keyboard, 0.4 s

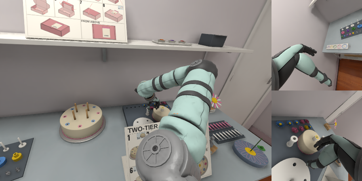R 148 458 603, 0 100 1, 86 -1 51, 45, tips 13 11 105, 20 68 105, 5 68 105. L -487 109 -273, 0 100 0, 91 0 -41, 81, tips 13 10 103, 18 -89 104, 3 -90 105. Base. Head -66 27. Camera 616, 4 48 88, 100 -8 0

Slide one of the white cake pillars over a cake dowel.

R> d93 f7 s17 e13
